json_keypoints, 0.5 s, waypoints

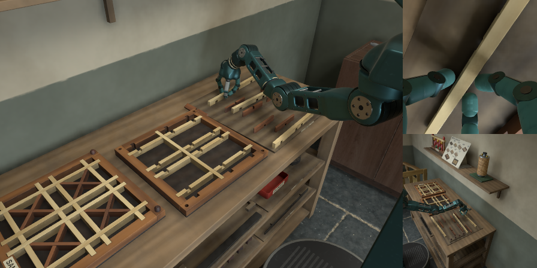R 719 -165 33, 12 1 -99, -99 -4 -12, 22, tips 0 -28 153, 13 8 152, -13 8 153. Base. Camera -98 803 745, 57 -56 -60, -70 -71 0
{"arm": {"points": [704.8, -165.7, 151.9, 740.3, -163.9, 35.4, 698.4, -165.5, 30.3], "thumb": [0.0, -27.7, 152.6], "index": [13.2, 7.6, 152.0], "middle": [-13.3, 7.7, 152.6]}, "base": [0.0, 0.0, 0.000]}

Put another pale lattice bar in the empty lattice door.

{"arm": {"points": [704.4, -165.9, 150.7, 736.4, -164.1, 33.8, 701.5, -165.7, 29.5], "thumb": [0.0, -18.7, 152.6], "index": [11.2, 6.6, 153.0], "middle": [-11.3, 6.7, 152.6]}}
